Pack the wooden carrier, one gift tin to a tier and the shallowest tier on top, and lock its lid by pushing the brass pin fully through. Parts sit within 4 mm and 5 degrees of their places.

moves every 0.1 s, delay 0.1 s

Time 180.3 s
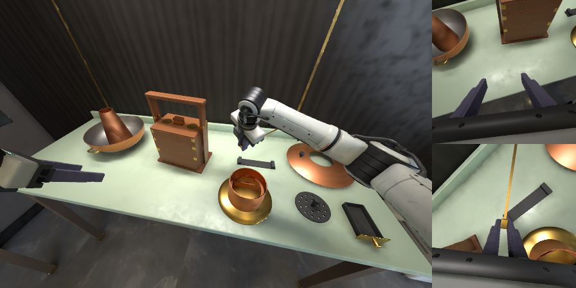C540 R530602366504592538560529425015e589558300 L409585315518582555595500468080e366537210 E494540

R508490494498483498500
R508490494498482498500
R509490494498482498500
R509490493498483498500
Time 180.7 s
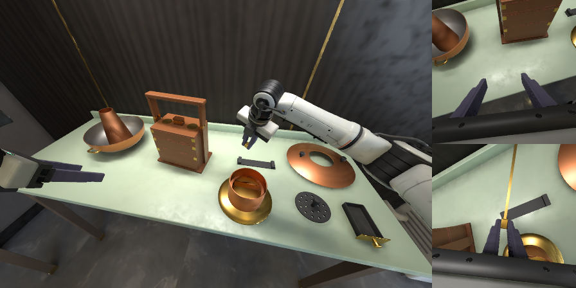C540 R534598363496593535579524444015e596555298 L409585315518582555595500468080e366537211 E494540

R509490493498483497500
R509490493499482497500
R509490493499482497500
R509490494499483497500
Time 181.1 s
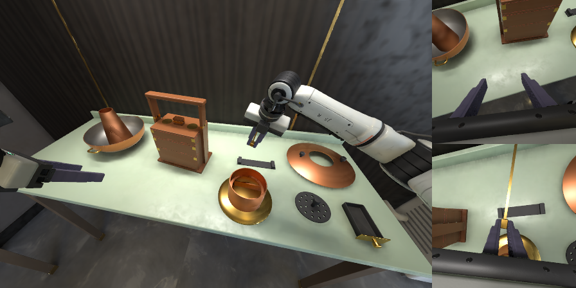C540 R538594360491594531592520467015e601553296 L409585315518582555595500468080e366537211 E494540

R508490494499483497500
R508491493499482497500
R509491493500482497500
R508491493500482498500
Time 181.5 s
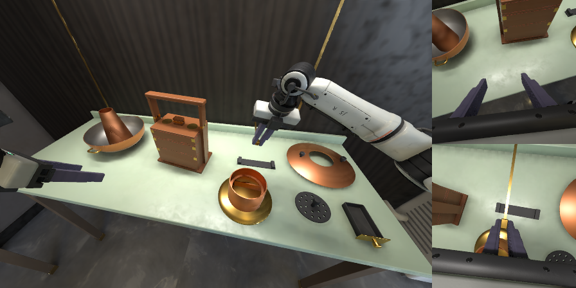C540 R542589357487595527599516494015e605550294 L409585315518582555595500468080e366537211 E494540

R508491494500483497500
R508492494500483497500
R508493494500482498500
R508492494501482498500
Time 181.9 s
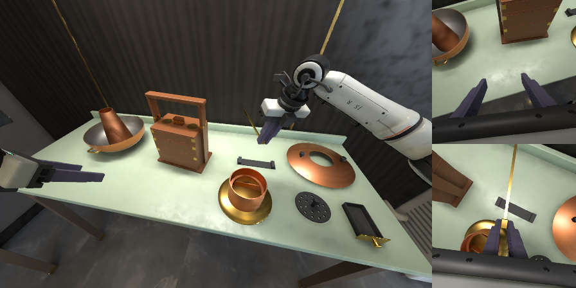C540 R545586354483596523597512521015e609548292 L409585315518582555595500468080e366537211 E494540

R507492494501482497500
R506493494501482498500
R506494495501483498500
R506494495501483498500
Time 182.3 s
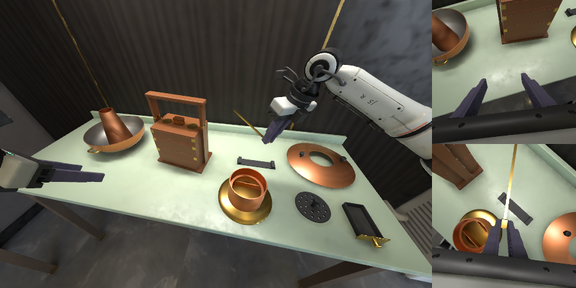C540 R548583352481596519588508547015e611547290 L409585315518582555595500468080e366537211 E494540

R505494494501482498500
R505495495501482498500
R504495496501482499500
R504495496502482499500
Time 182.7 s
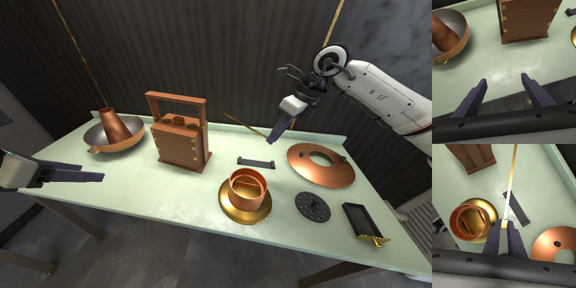C540 R551580349478597514569505573015e612546290 L409585315518582555595500468080e366537211 E494540

R503496496502482499500
R502496496502482499500
R502497497501483499500
R502498498501484499500
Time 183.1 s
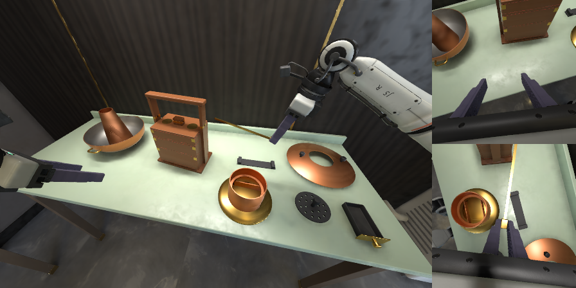C540 R552579348477597510549503587015e612545289 L409585315518582555595500468080e366537211 E494540

R501498498502485499500
R500498498502489499500
R500499499501493500500
hold
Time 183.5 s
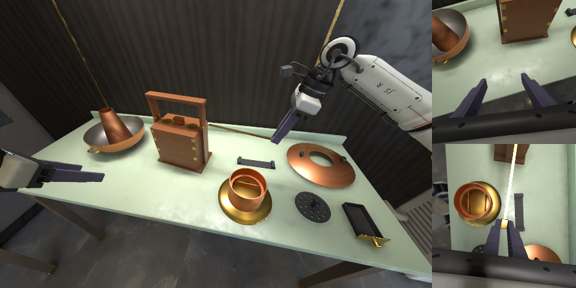C540 R552579347476597508533500595015e612545290 L409585315518582555595500468080e366537211 E494540

hold
hold
R497500501499500500500
R494500502499500499500
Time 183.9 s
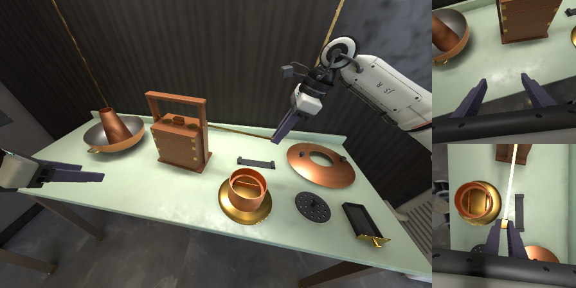C540 R551579348476597507532501595015e611545290 L409585315518582555595500468080e366537211 E494540

R492499502
R492499502
R493499503
R494499503
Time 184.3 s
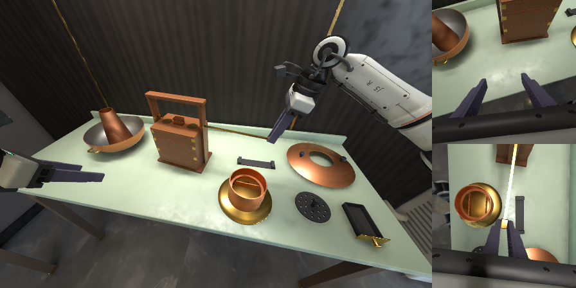C540 R548579348477597507532501595015e609544292 L409585315518582555595500468080e366537211 E494540

R495499502
R497500501
R499500500500499500500
hold
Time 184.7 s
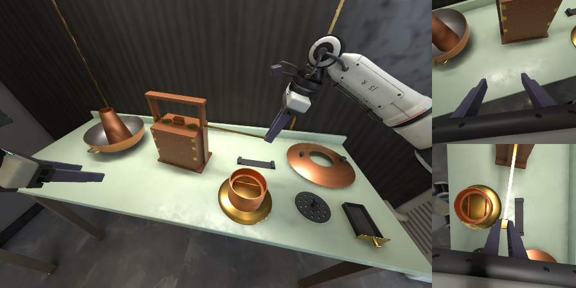C540 R547579349477597507532501595015e607544293 L409585315518582555595500468080e366537211 E494540

hold
R493499502
R485499505
R475500509
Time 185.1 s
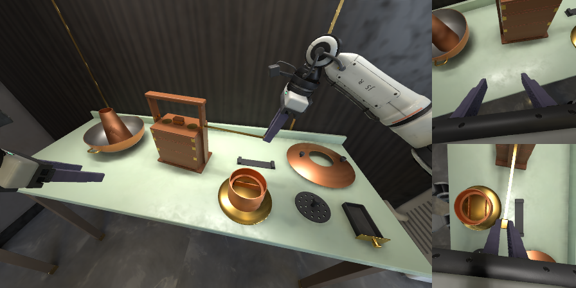C540 R544578350477597507532501595015e605544295 L409585315518582555595500468080e366537211 E494540

R468500511
R467500512
R469499511
R474499509
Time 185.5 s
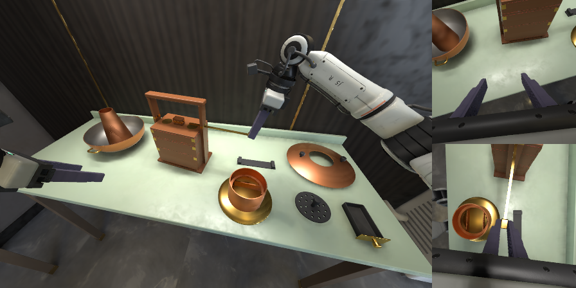C540 R530579355478597506532501595015e593542301 L409585315518582555595500468080e366537211 E494540

R478499507
R476499508
R471500510
R467500511
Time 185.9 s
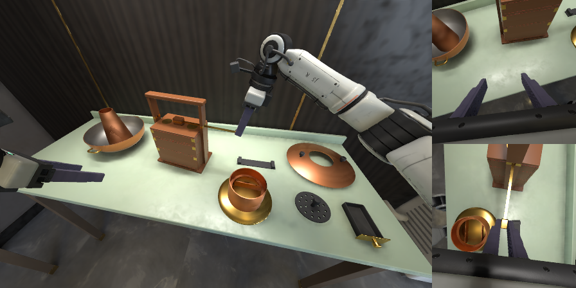C540 R518579359477597506532501595015e583541305 L409585315518582555595500468080e366537211 E494540

R466500512
R465499512
R466499512
R471499510
